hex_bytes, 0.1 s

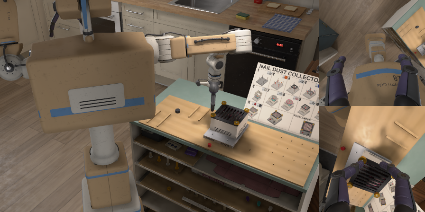R 241 993 1455, 0 100 -1, 14 1 99, 38, tips 0 -28 146, 0 27 147. L -392 590 1430, 0 100 0, 98 0 22, 126, tips 0 75 146, 0 -74 147. Base. Camera 1148, -1 56 83, 100 2 0

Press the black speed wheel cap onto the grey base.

8F78C2860806816773B1E800800800800800800800800800800800800000800800800800800800800800800
